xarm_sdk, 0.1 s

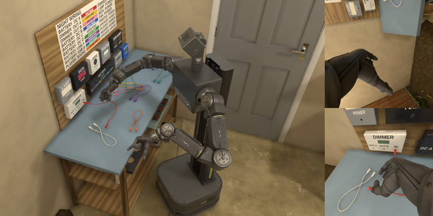R 512 -325 925, 33 64 -69, 63 -70 -34, 10, tips 15 23 90, 15 55 92, 5 37 62, -8 34 55, -18 33 50. L 520 239 1011, 71 41 -57, -50 87 0, 61, tips 13 11 103, 13 -89 104, 5 -37 62, -9 -33 56, -18 -33 51. Base. Camera 862 1162 2120, -36 -68 -64, -90 44 3
right.set_servo_cartesian([511.8, -325.0, 925.3, -153.8, -39.5, 24.9])
right.set_gripper_position(108)
right.move_thumb(14.7, 23.2, 90.5)
right.move_index(14.5, 55.3, 91.8)
right.move_middle(5.3, 36.7, 62.4)
right.move_ring(-8.3, 34.0, 55.4)
right.move_little(-18.0, 33.1, 50.3)
left.set_servo_cartesian([520.3, 238.5, 1010.8, 179.7, 55.0, -150.2])
left.set_gripper_position(641)
left.move_thumb(12.7, 10.6, 103.2)
left.move_index(12.9, -88.9, 103.9)
left.move_middle(5.3, -36.7, 62.4)
left.move_ring(-8.6, -33.4, 55.8)
left.move_little(-18.1, -33.0, 50.6)
base.move(0.0, 0.0, 0.0)

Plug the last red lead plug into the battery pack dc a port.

right.set_servo_cartesian([518.5, -306.0, 896.5, -170.9, -31.8, 47.0])
right.set_gripper_position(109)
right.move_thumb(14.8, 22.9, 91.1)
right.move_index(14.4, 55.4, 91.8)
right.move_middle(5.3, 36.8, 62.4)
right.move_ring(-8.3, 33.6, 54.8)
right.move_little(-17.8, 33.2, 50.3)
left.set_servo_cartesian([520.3, 238.5, 1010.8, 179.8, 54.9, -150.2])
left.move_thumb(12.6, 10.3, 103.3)
left.move_index(13.4, -89.1, 104.2)
left.move_middle(4.9, -36.4, 63.1)
left.move_ring(-8.6, -33.4, 55.6)
left.move_little(-17.6, -32.6, 51.4)
base.move(0.1, 0.1, 0.0)
